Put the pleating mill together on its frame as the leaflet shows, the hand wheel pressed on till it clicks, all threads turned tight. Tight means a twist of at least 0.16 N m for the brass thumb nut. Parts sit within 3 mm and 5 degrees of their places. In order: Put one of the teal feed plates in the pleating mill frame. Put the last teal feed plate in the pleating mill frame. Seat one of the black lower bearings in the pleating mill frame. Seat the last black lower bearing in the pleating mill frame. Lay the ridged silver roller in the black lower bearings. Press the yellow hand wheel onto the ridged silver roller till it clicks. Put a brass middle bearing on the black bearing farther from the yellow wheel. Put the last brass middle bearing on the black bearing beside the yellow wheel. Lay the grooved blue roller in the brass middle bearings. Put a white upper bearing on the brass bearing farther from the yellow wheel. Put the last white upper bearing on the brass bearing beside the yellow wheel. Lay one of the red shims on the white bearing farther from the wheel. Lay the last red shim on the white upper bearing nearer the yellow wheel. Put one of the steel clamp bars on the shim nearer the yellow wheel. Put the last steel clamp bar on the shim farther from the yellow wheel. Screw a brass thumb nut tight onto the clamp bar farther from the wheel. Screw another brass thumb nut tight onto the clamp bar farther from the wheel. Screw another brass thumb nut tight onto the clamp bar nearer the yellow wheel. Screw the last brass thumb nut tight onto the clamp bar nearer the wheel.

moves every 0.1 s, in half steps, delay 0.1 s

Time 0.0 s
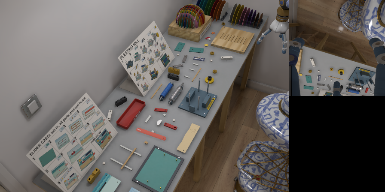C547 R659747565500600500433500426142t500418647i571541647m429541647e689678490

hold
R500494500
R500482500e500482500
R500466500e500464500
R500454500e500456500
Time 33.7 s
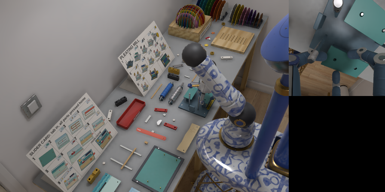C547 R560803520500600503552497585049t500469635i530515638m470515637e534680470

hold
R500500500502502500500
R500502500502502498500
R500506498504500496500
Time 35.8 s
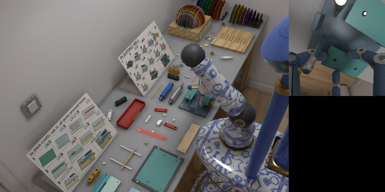C547 R560806520501600505553495585049t500469635i530515638m470515637e534681471

hold
Ri496499498m504499498
Ri499500499m501500499
Rt500500501i500500501m500500501
Rt500499501i501501502m499501502
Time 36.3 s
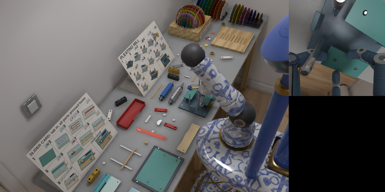C547 R560806520501600505553495585049t500469635i530515637m470515637e534681471

Rt500497503i502501503m498501503
Rt500497503i503501504m497501504
Rt500495507i505503507m495503507
Rt500493508i505504506m495504506
Rt500494506i503504503
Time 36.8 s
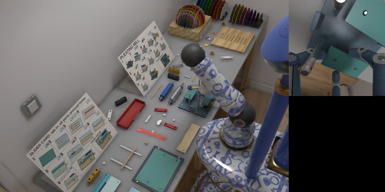C547 R560806520501600505553495585058t500465640i534517643m466517643e534681471

Rt500496502m499502501
Rt500497500m500502500
Rt500497500
Rm499501500
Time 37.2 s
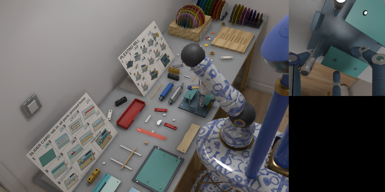C547 R560806520501600505553495585069t500458646i537521646m463521646e534681471

Ri501501500
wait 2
R500474500e497492478
R498448500
R498434500
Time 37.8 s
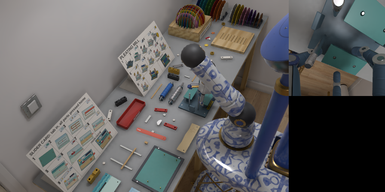C547 R560802520501600505553495585071t500457646i538522646m462522646e533681469

R500430500
R500432502
R500440502
R500464502
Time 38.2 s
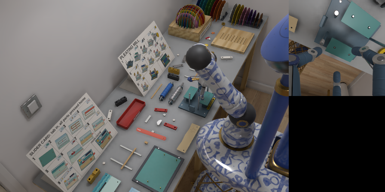C547 R560789520501600505553495585071t500457646i538522646m462522646e537674459

hold
R500498500
hold
hold
Rt500494502i505503502m495503502
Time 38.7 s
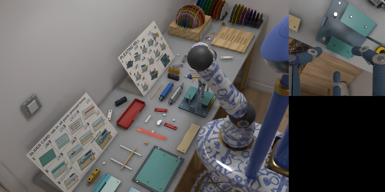C547 R560785520502600505553495585071t500457646i538522646m462522646e538673456

Rt500483503i515509503m484509503
Rt500473503i526515502m474515502
Rt500470499i527515499m473515499
Ri518511497m482510497
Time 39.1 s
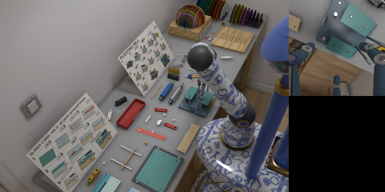C547 R560785520502600505553495585118t500433650i558534650m442534650e538673456

Rt500489497i508505497
hold
hold
R493484514498484500500t500506500i498499500m502499500
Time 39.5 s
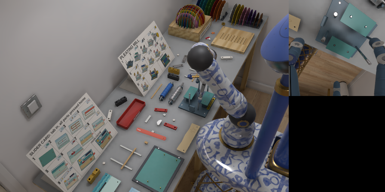C547 R560785520502600505553495585142t500418647i570541647m429540647e538673456

R484468527496466502500t500514500i493496500m507496500e509496509
R475468544494452504500i490494500m510494500e508500527
R468476558492442503500t500509500i490494500m510495500e505508546
R466484564490436501500t500506500i490494500m509495500e502516556
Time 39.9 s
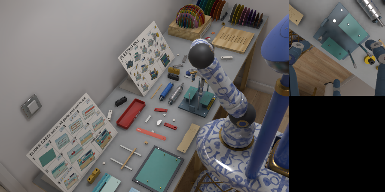C547 R556779527500600501528499596125t500431647i562536647m438535647e539672458

R466490562490436501500i490494500m510495500e498522556
R468496558492436501500t500504500i496498500m508496500e496526554
R468500554492436499500t500505500i496498500m503498500e495528552
R470500552492436499500t500499500i495497500m504498500e493530548
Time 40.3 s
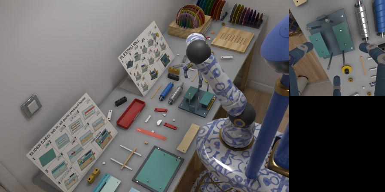C547 R549777539501600494480506598106t500437647i552530647m449530647e539677470

R471502550492436497500t500512500i478487498m520488498
R471504550492436495500t500501500i500499500m501499500
R471504548492436495500t500502500i506503500
R473506546494436496500i510506500
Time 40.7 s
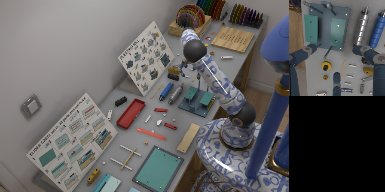C547 R544778549508599489442513580083t500444647i540523646m459523647e537684481

R473508546496436494500
R471510546496436494500
R471510546497436492500
R473510544499436492500e485536519
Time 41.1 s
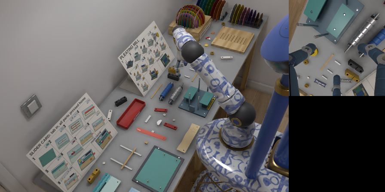C547 R538780560519598491410521538099t500442647i550529647m451528647e536692488

R473512544501436492500
R473516544501436492500
R473518546503436492500
R473520546505436492500
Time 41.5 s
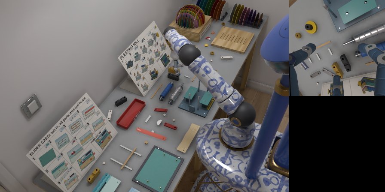C547 R532782570527596501404527492099t500442647i550529647m450528647e533699493

R471522544505436490500
R471528546505436490500
R473534546507436492500
R475544544508436495500
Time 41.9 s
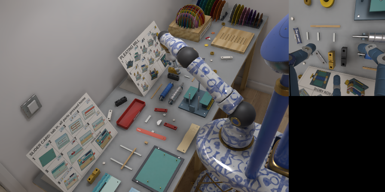C547 R526788581530594517421534449099t500442647i550529647m450528647e532705496

R475550540508436497500e492514503
R482554529508446497500e494510502
R491550515508460499500e496504500
R498530506504478500500
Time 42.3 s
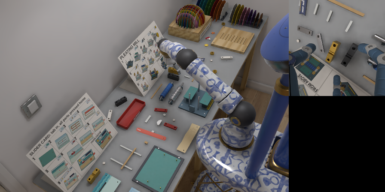C547 R521799589523592533450540423099t500442647i550529647m450528647e531709497

R498510500502492500500
hold
hold
R506514498
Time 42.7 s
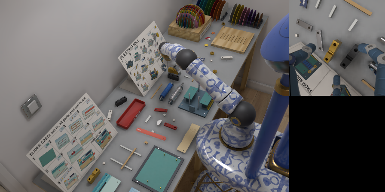C547 R521801589521591535455541420099t500442647i550529647m450528647e531709497

R510528497502502502500
R506536498
R502536498
R500528500
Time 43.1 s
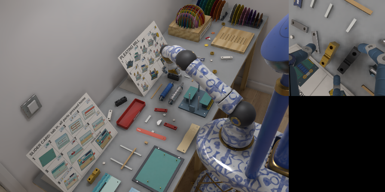C547 R522807589520591536454541421099t500442647i550529647m450528647e530710498

R500518500
R500508500
hold
R502500500
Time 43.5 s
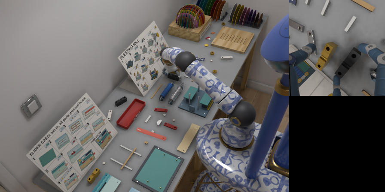C547 R522811589520591536454541421099t500442647i550529647m450528647e530713499

hold
R500500500t500504500i497499500m502499500
Rt500510500i493496500m507496500
R498500498t500512500i489494500m510494500
R498498496i490494500m510494500
Rt500507500i501500500m499501500
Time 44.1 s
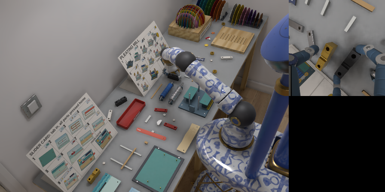C547 R522811589520591536454541421085t500451647i545526647m455525647e530713499

R498498498t500509500i501502500
R498500498t500512500
Rt500513500
R500500498t500501499i496498500m504499500
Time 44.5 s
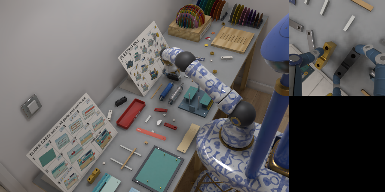C547 R522811588520591536454541421079t500463647i545526647m454526647e529713498

R498500498t500502498i490494499m510495499
R498500498t500506496i482490497m518490497
R498498498t500511496i479489496m521489496
R500498496
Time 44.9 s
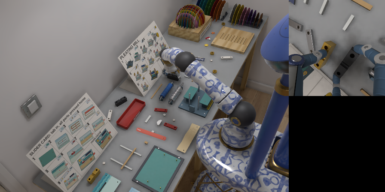C547 R522811588520591536454541421070t500469645i543522646m456523647e529713498

hold
R500500498t500501500
R498500498
hold
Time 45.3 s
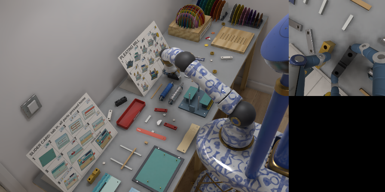C547 R521811587520591536454541421062t500477642i543517646m456518646e529712498

hold
hold
hold
R505470490
R510442477498500500500
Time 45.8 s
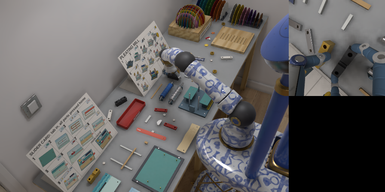C547 R521810587520591536454541421062t500477642i543517646m456518646e529712497

R520426445
R530424414496502502500
R537428394
R542438389496502500500e526408416
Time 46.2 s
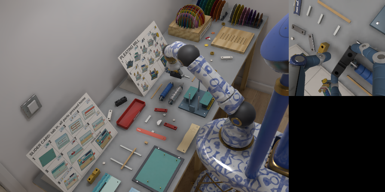C547 R526795573519592535453540421061t500477643i543517646m456518646e531696488

R542446387494502500500e530418414
R544450385494502500500e542424415
R546452383494502500500e552428415
R544456381494502500500e560434416
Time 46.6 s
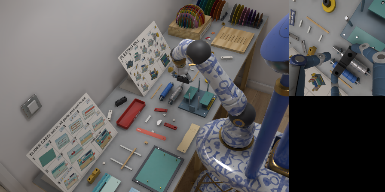C547 R535784549518593533452537420061t500477643i543517646m456518646e539676469

R542462381494502500500e570442418
R542472387494502500500
R534490414494502500500
R522506445
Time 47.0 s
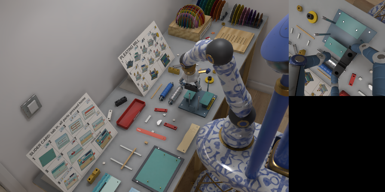C547 R544777525517594530451535420061t500477642i543517646m456518646e554663452

R508508474
hold
hold
hold
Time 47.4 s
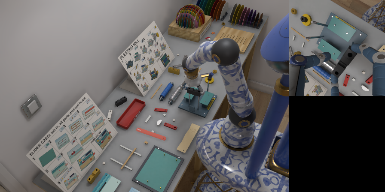C547 R546778520517594529451534420061t500477643i543517646m456518646e559661449

hold
hold
R502502500500502500500
R504508500500504502500
R504510500500504502500
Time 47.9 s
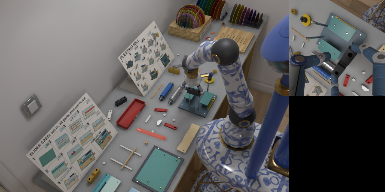C547 R546778520518594529451534420061t500477643i543517646m456518646e558662449

R504510500500504502500
R500510500
R500510500
R500510500
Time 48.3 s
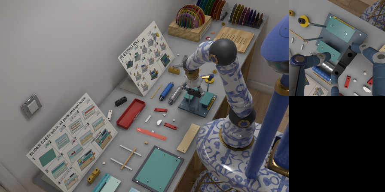C547 R546780520517594528448533421061t500477643i543517646m456518646e556662450

R500510500
R500510500
R500510500
R502510498
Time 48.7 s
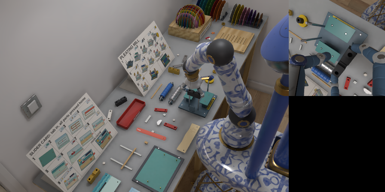C547 R546783520517594528448533421061t500477643i543517646m456518646e554663451

R502510498
R500510500
R500508500
R500506500
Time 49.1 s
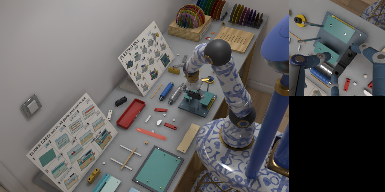C547 R546785520517594528448533421061t500477643i543517646m456518646e552664452

Rm520496497
R500498500
hold
hold
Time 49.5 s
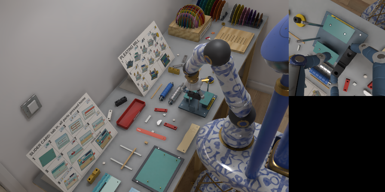C547 R546785520517594528448533421061t500477642i543516646m456517646e552664452

hold
hold
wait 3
R498502502
R498502500
